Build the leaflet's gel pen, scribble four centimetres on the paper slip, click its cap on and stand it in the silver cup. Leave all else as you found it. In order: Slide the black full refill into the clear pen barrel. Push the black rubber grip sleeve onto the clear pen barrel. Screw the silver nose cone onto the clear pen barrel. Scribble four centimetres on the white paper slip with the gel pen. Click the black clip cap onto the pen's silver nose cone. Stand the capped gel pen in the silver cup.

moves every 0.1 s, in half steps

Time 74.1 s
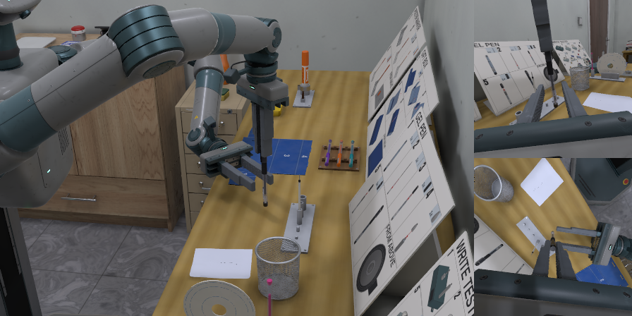C527 R506660572500600500444500583013e457573505 L504679575555501417417500445040e466637704

R497476499 L460498556e443528568
R497454499 L468498542e456518551
R498432494 L479498524e475510525
R499422485 L489498510
R500430468
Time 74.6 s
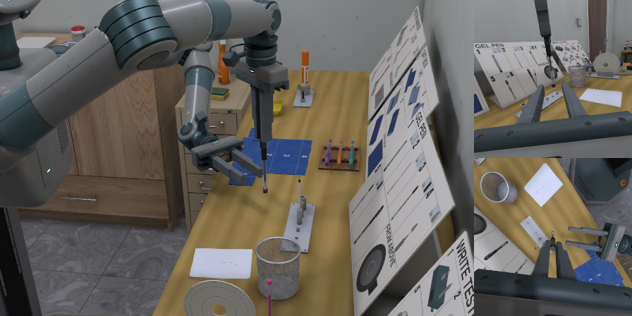C527 R506649571500600500444500583013e455569505 L499679582555501417417500445040e458640714

R500450449
R504472423
R505486401
R506496386e478506423
R505498382
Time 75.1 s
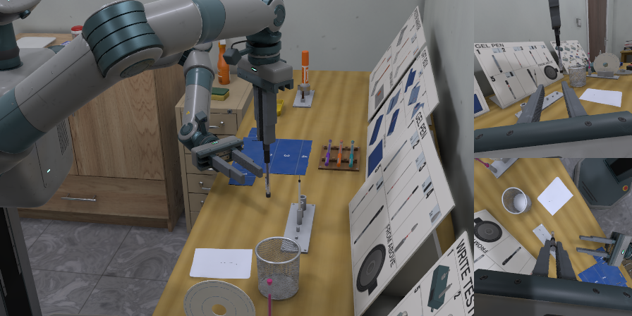C527 R508644553500600500444500583013e450568493 L500679582555501416416500445040e458640714

R505498382
R505498382
R504498380
R505498382
R506498384e474516435
